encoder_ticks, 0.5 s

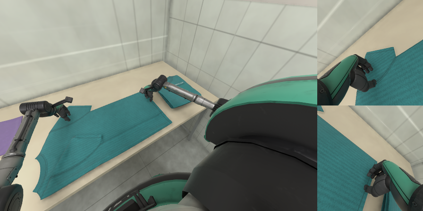R joints 29 44 -32 88 -144 57 -156, 562 -305 855, 0 0 -100, 100 1 0, 27, tips 15 26 125, 21 68 125, 4 69 126, -12 69 121, -27 71 109. L joints 50 9 -26 48 15 -55 16, 684 178 859, 0 0 -100, -100 -1 0, 28, tips 15 -25 125, 21 -69 126, 4 -68 125, -13 -69 122, -27 -71 109. Torso joints 327. Base. Head -34 46. Camera 86 -46 1382, 54 -39 -74, -56 -83 3
2379,2553,1685,3044,412,2692,269,27,15,26,125,21,68,125,4,69,126,-12,69,121,-27,71,109,2621,2147,1756,2597,2217,1423,2229,28,15,-25,125,21,-69,126,4,-68,125,-13,-69,122,-27,-71,109,327,0,0,2048,1657,2569

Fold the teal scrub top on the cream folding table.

2378,2555,1686,3046,412,2692,270,27,15,26,125,21,68,125,4,69,126,-12,69,121,-27,71,109,2619,2148,1757,2602,2217,1420,2229,28,15,-25,124,21,-68,125,4,-68,125,-13,-69,122,-27,-71,109,327,75,0,2048,1657,2569
